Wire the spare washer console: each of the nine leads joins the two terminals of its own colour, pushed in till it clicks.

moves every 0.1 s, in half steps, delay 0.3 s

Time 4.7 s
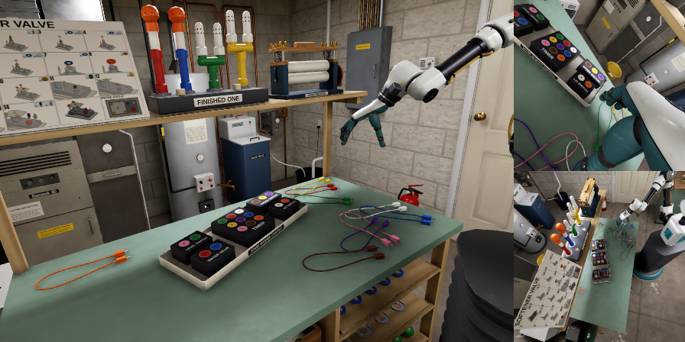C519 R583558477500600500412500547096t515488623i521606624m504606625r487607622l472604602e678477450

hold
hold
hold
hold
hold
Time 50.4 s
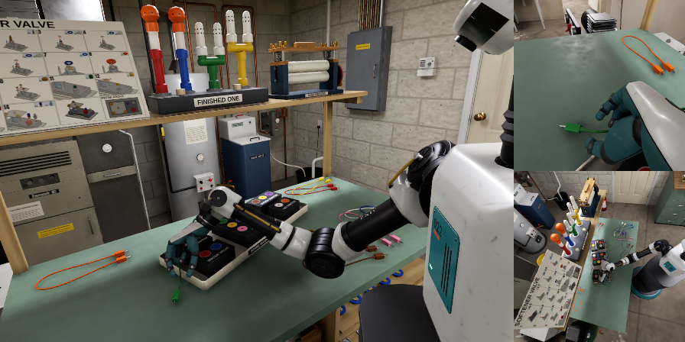C519 R444625413495584446400501510016t515525624i515569625m507543574r490540566l478539559e540609406

R496500486491492501500
R491502475481486500500
R487508470479486502500
R491512472485490503500
R497520473
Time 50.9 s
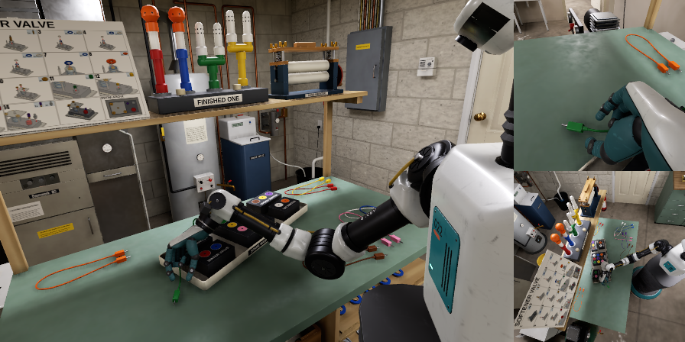C519 R443626411498581442400501505016t515525624i515569625m507543574r490540566l478539559e539608406

R500522478
R502522482500498500500
R503518486
R502510492500500500500
Rl500501501
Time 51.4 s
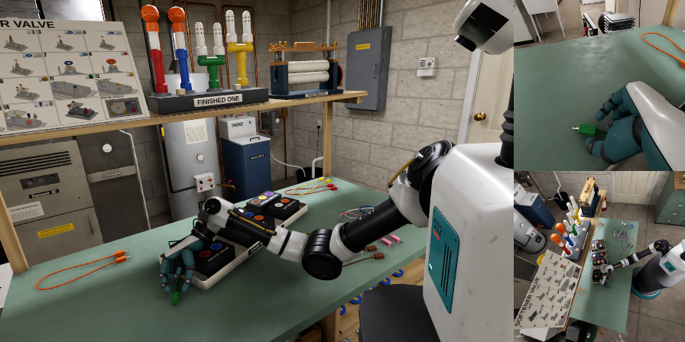C519 R442630406499577436400500501016t515525624i515569625m507543574r490540566l478539559e538608404

hold
hold
hold
Rt500505500i500497500
Rl500499500
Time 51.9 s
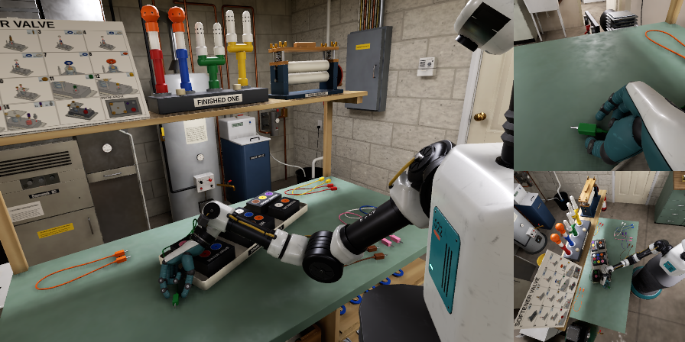C519 R442632404500577437400500500016t515525624i515569625m507543574r490540566l479540560e538609403

Ri500497500
Rt500504500i500497500
Rt500504500i500497500
Ri500497500
Rt500504500i500497500
Rt499504500i500496500
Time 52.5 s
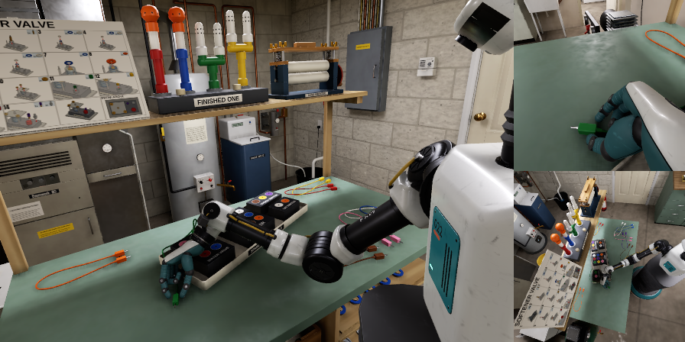C519 R442632404500577437400500500009t515530624i515566625m507543574r490540566l479539560e538609403

Rt499504500
Rt500500499i500500501
Rt501506498i501494498m500500499r500500499l500500499
Rt501512496i502489496m500500497r500500497l500500498
Rt501516495i502485495l500500497
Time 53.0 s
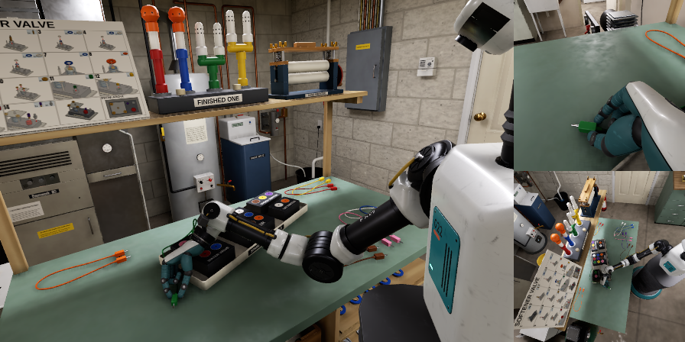C519 R442632404500577437400500500002t515535625i515562625m507543574r490540566l479539560e538609403

Rm500500497r500500497
Rm500500497r500500497l500500497
Rm500500497r500500497
Rm500500497r500500497l500501498
Rm500500497r500500497l500501498
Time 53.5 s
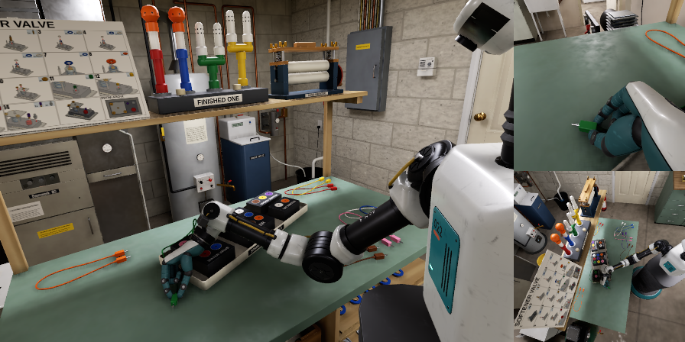C519 R442632404500577437400500500000t515537624i516560625m507543571r490540563l479539557e538609403

hold
R502496499m500500497r500501498l500501498
R503482501
R504462502501500502500
R506430513508500502500m500501498r500501498l500501498
R510404522517498503500t501510497i501491497
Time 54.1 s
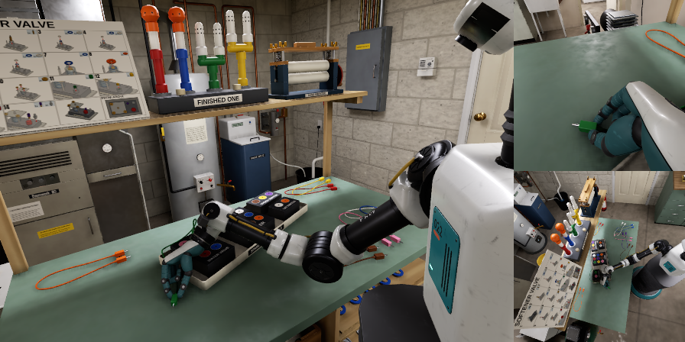C519 R442632404500577436400500500000t515537624i515560625m507544565r490540558l479541553e538609403

R518384538529496507500t501508498i501492498r499501499
R524378551538494511500t501510497i502490497r499502499
R527378563545494511500t501512496i502489496
R529380569550494510500t501513496i502487496
R534386576557492513500t502514495i502486495
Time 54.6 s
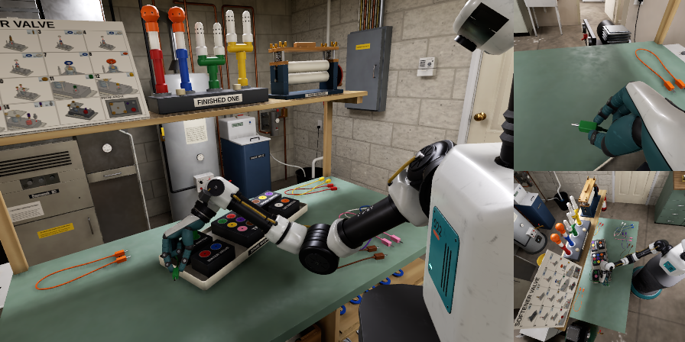C519 R444613411498585448400497498001t515536624i515561626m507545563r490541556l478542551e536606406

R538396583560490515500
R541414591566490516500
R543432598570490516500
R544462600573490516500t501512496i502487496
R547492603575490515500t500508498i501492498
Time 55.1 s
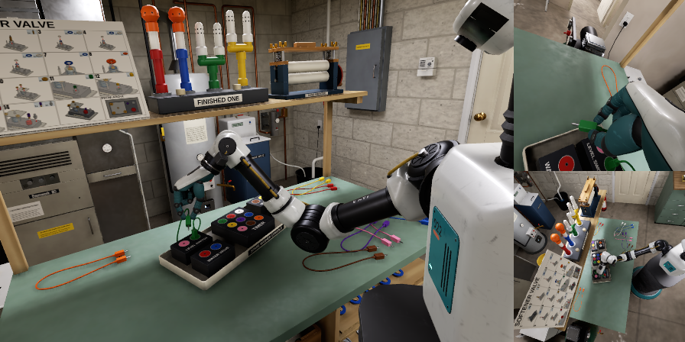C519 R451587432489599491401488488001t515537624i516561625m507545563r490543556l478542551e533596415

R546526602573490516500t500506498i501493498l500499500
R544550600571490518500m500500501r500500501l500499501
R540570589565492515500t501507498
R531582576554492512500t501509497i501492497
R518584553535494510500t501507498i501493498
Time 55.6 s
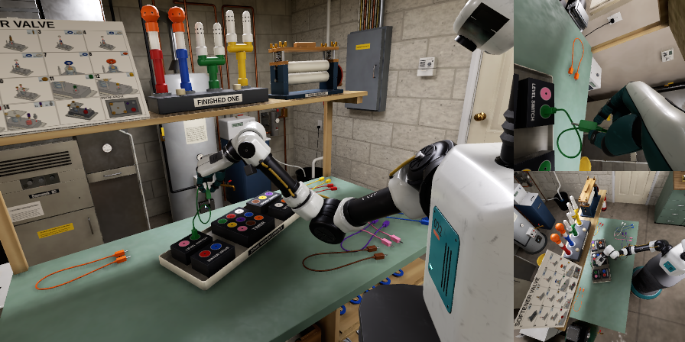C519 R462583459475584547405487472001t515536624i515561626m507545563r490543556l478542551e547598426

R507578532520496506500i501494498
R499564517r500500501
R496548508m500500501l501500501
R498526504
R502510499
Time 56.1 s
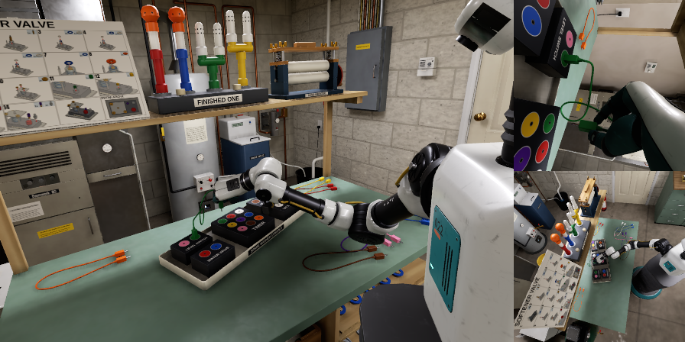C519 R466602475466561571407490463001t515536624i515561625m507544564r490543557l478541552e574604430

hold
hold
hold
hold
R500504500506502506500
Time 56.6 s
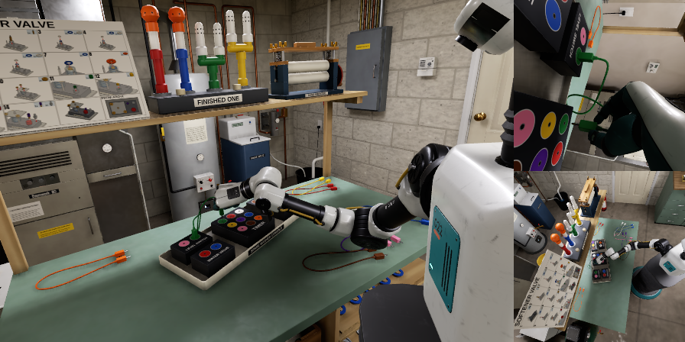C519 R466608477466561571407490463001t515536624i516561625m507544565r490543558l479541553e575607428

R501510502508500509500
R502516499507500507500i501493498
R502510499
R501508497
R501504497
R501504497
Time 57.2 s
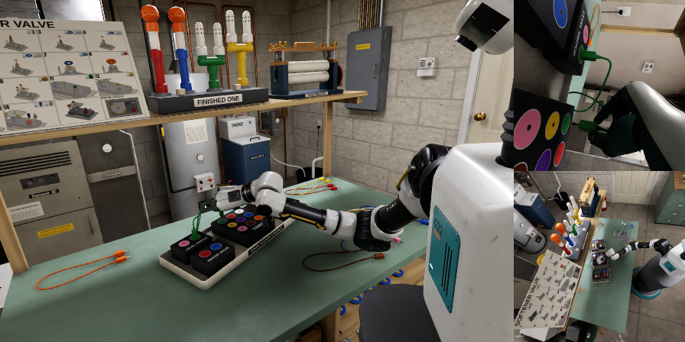C519 R466610477463557574408488463001t515536624i516561625m507544565r490543558l479541553e576609426

R502506499
R502506499
R502504499
hold
R502500499t501508498i501492498
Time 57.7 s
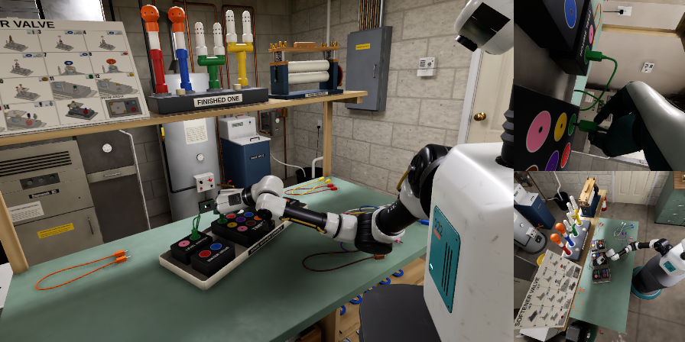C519 R466612477463557574408488463001t515536624i516561625m507544565r490543558l479541553e577609425

Rt501509497i501491497m499500499r500500499l500500499
Rt502511497i502489497
Rt502512496i502487496r500500498
Rt503520492i504479492r500500499
Rt505531485i506469485
R502502499t505532484i506467483
R503504501
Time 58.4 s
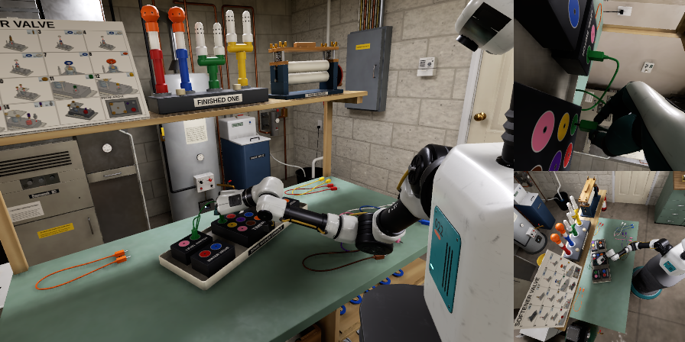C519 R466613477463557574408488463001t514537624i516561625m506544564r490543557l478541552e577609425

R503508501m500501499
R504510502r500501499l500500499
R504512502
R505514504
R505518504
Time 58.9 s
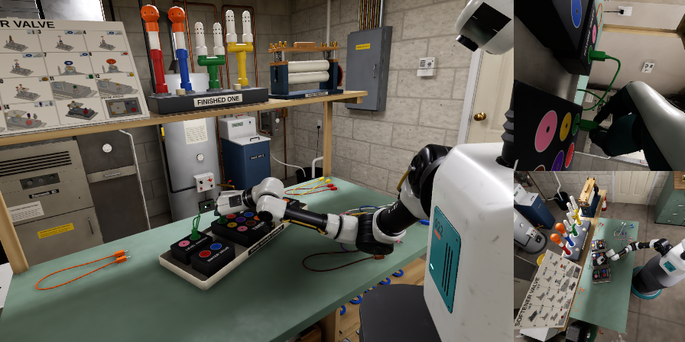C519 R466614477463557574408488463000t514539624i516561625m506545563r490542556l478541552e577609425

R506520506
R506520506
R506522506
R506522506
Rt507529485
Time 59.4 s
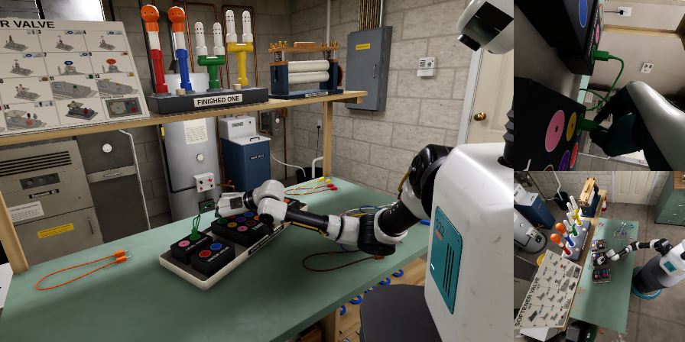C519 R466615478462556574408487463000t514539623i516561625m506545563r490543556l478541551e578610425

hold
hold
R502510503
R501502502
R499496498t509528486
R499490496
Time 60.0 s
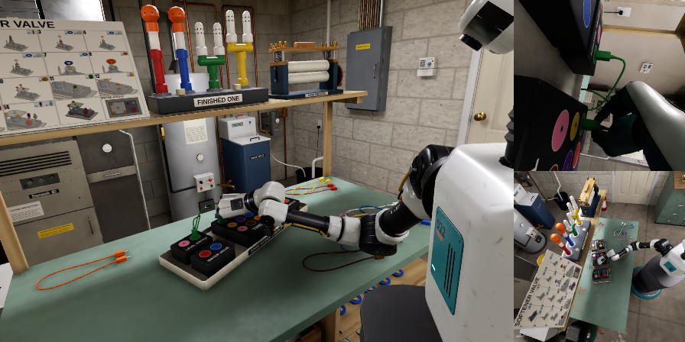C519 R467616478462555574408487463000t512541622i515563625m506545563r490543556l478541551e578610425

R499490496
Ri507465482
Rt506526488i506468485
Rt505519492i504476490m500500499l500501500
hold
